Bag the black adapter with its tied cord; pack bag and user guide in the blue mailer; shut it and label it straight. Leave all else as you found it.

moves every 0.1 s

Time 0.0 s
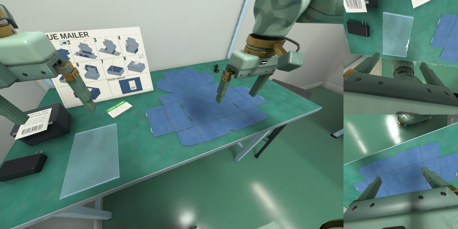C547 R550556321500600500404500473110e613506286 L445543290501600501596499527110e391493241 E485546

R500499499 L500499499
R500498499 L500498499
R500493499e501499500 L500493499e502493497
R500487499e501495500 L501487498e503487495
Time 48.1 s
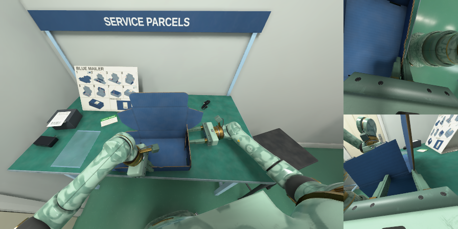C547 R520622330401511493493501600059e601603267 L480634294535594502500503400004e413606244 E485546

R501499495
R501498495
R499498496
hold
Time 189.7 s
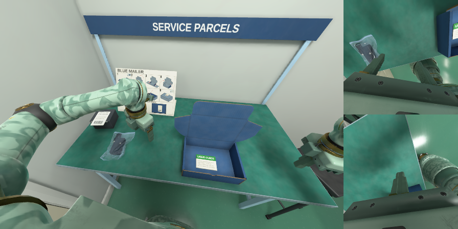C545 R619611294500600500472500404000e632566223 L468606324501600501581500441087e400563308 E516545

L450517509500480501500e461501469
L450518509500481501500
L450519510500481500500
L451518510500480500500
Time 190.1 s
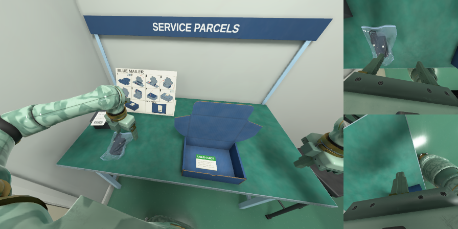C545 R619612294500600500472500404000e632566223 L447614329500600500594500467087e385562294 E516545

L451517510500480500503
L451517510500481500500
L454516509500482500500
L471510505501488501500
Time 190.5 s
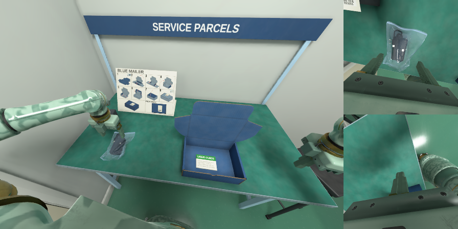C545 R619611294500600500472500404000e632566223 L427622333500600500600500493090e376556284 E516545

L490503502
L500500500
hold
L500502499500500500496
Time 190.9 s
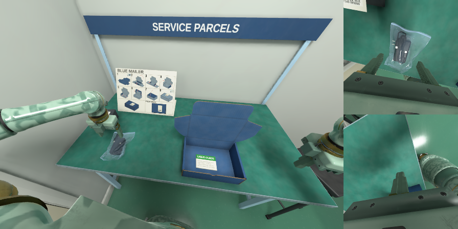C545 R619612294500600500472500404000e632566223 L426622333500600501600500494090e375555283 E516545

L499517497499498499500
L499532496499497499500
L499535497
L499531499
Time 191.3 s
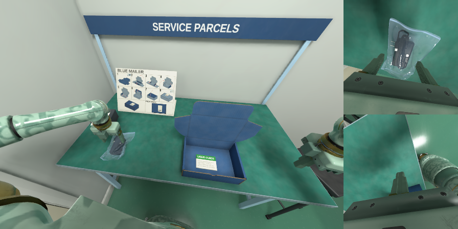C545 R619612294500600500472500404000e632566223 L426633332500600500600499497086e376559283 E516545

L500529499
L500527499500500500496
L500522500
L500517500500500500496
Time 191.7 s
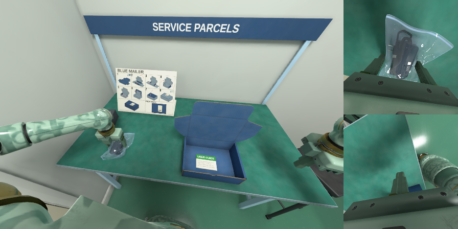C545 R619612294500600500472500404000e632566223 L426645332501600499600499497078e378564283 E516545

L500509500
hold
hold
L500499499501500500496
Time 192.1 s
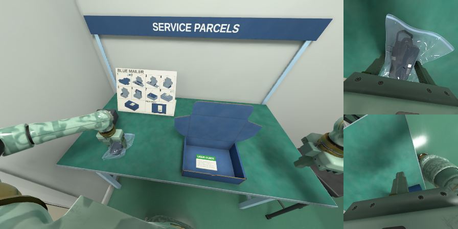C545 R619612294500600500472500404000e632566223 L426646332501600499600499497074e378566283 E516545

hold
L500500500500500501496
hold
L500500500500500500496
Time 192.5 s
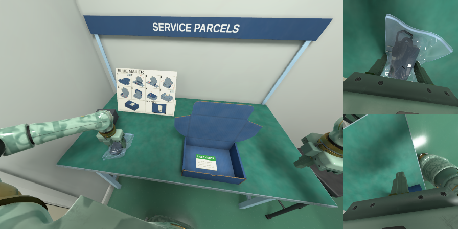C545 R619612294500600500472500404000e632566223 L426647332500600500600500497070e378566284 E516545

hold
L499499499500500500496
hold
L500500500500500500496
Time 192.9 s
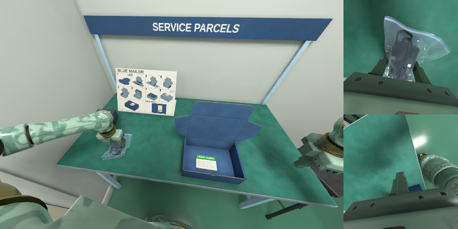C545 R619612294500600500472500404000e632566223 L426646332500600500600500497062e378566283 E516545

hold
L500499500500500500496
hold
L500499500500500500496
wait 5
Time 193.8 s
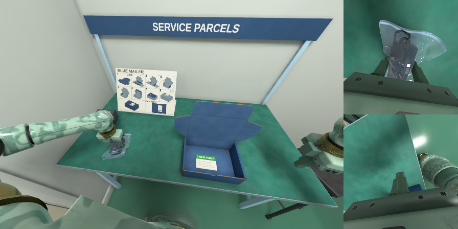C545 R619612294500600500472500404000e632566223 L426646332500600500600500497055e378566283 E516545

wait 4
L499499499
hold
hold
hold
L500485500500499500500
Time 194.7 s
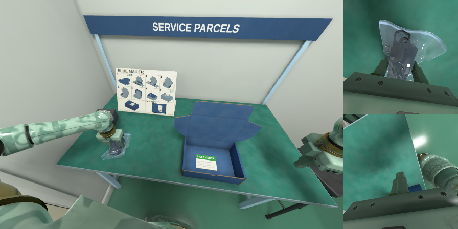C545 R619612294500600500472500404000e632566223 L426646332500600499600500497055e378565283 E516545

L500470500
L500458500
L501453499500500500500
L506451497500502500500
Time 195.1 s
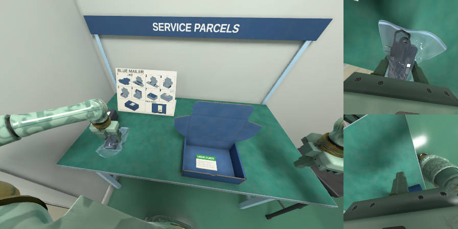C545 R619612294500600500472500404000e632566223 L426631332500600500600500498055e375558282 E516545

L514454493500506500500
L526470487500511500500
L537487481500516500500
L542497479499518500500
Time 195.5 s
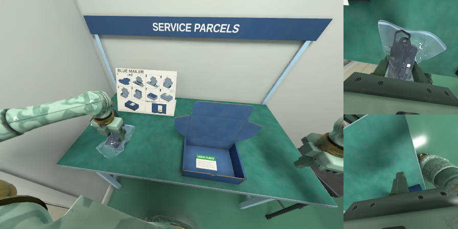C545 R619612294500600500472500404000e632566223 L438618326500600501598500480055e376557285 E516545

L543498479499519500500
L543498479500519500500
L543498479500518500500
L543498478500518500500
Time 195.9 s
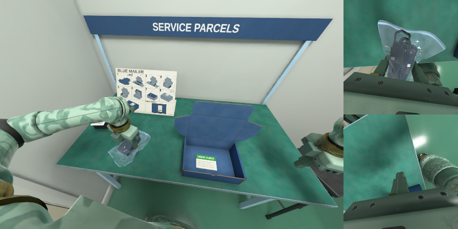C545 R619612294500600500472500404000e632566223 L454617318500600500590501457055e386565294 E516545

L543498479500518500500
L543498480500519499500
L544498482499519499500
L544498485499518500500e543514522
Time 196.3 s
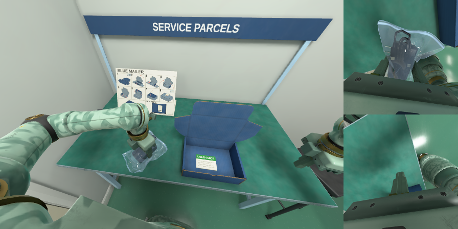C545 R619612294500600500472500404000e632566223 L473617309500600500575500434055e401572304 E516545

L544498488500518500500
L545498491500518500500
L545497496500518499500
L546497500500518499500e547507511
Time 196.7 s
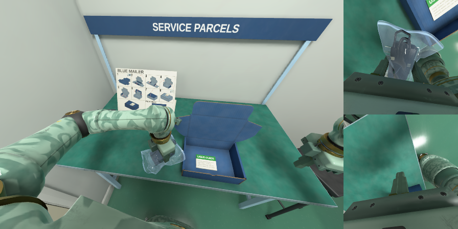C545 R619612294500600500472500404000e632566223 L494616305500600500552500415055e421575313 E516545

L545498502500519499500e547508507
L546498504500519500500e547506504
L546498505500518500500e547505501
L546497505501518499500
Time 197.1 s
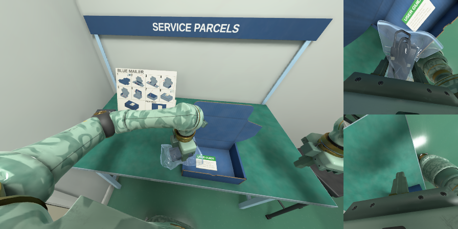C545 R619612294500600500472500404000e632566223 L514616307499600499527500404055e441577315 E516545

L546497505501518499500
L546497505500518499500
L546498505500518499500
L546498505500518499500
